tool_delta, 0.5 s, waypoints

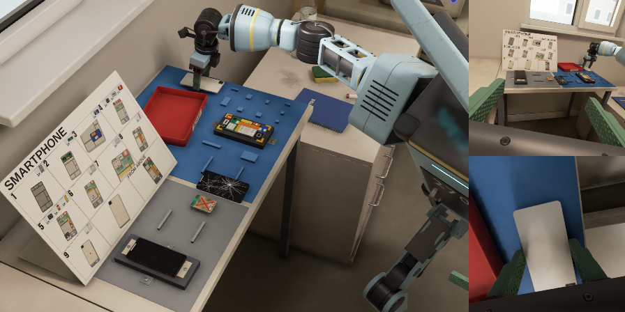R -108 1057 1390, -15 99 6, 38 0 93, 60. L 341 829 486, -77 7 64, 64 9 76, 110. Base. Camera 1081, 0 71 71, 100 1 0

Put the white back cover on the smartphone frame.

R494489472507500460498 L500500500 B500500500
